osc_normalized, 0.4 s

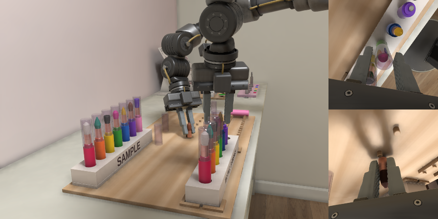R 514 -218 33, -23 40 -88, -87 -50 0, 13. L 426 14 140, 4 -21 -98, -99 -17 0, 33. Base. Camera 424 650 315, 18 -95 -24, -98 -18 -4

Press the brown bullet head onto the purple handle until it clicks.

[-0.125, 0.190, 0.407, 0.001, -0.003, 0.132, 1.00, -0.004, 0.004, 0.080, 0.000, 0.000, 0.000, 0.39, 0.000, 0.000, 0.000]
